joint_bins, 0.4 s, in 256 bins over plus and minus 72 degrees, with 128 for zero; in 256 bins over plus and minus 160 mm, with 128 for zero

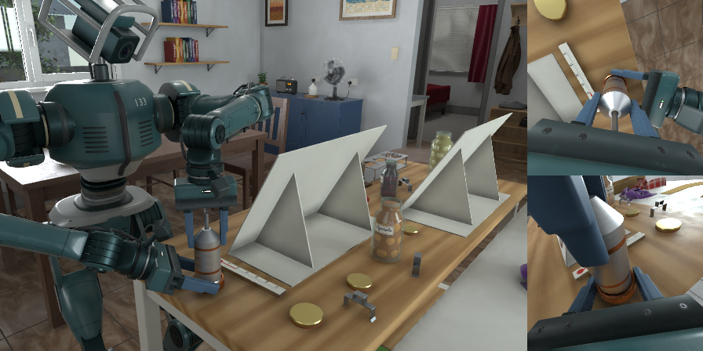R joints 78 38 -103 95 -52 12 -55, 523 2 16, 31 84 -44, 94 -35 1, 62. L joints 100 8 -99 69 -77 86 -147, 524 2 103, 0 -1 -100, -45 -89 1, 50. Torso joints 344. Base. Camera 1125 -355 457, -73 61 -31, 64 77 1

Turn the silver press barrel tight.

128 128 128 128 128 128 128 122 128 128 128 128 128 128 130 142 128 128 128 128
